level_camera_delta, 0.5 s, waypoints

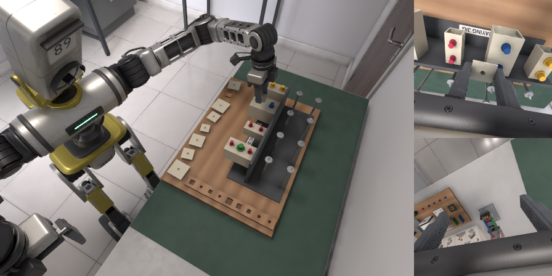R -279 507 66, 0 100 0, 67 0 74, 110. L 184 637 595, 15 99 -9, 51 0 86, 35. Base. Camera 877, 0 83 55, 100 0 0

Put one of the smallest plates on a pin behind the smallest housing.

R500500500500500500500 L601514370500496499494 B500500500
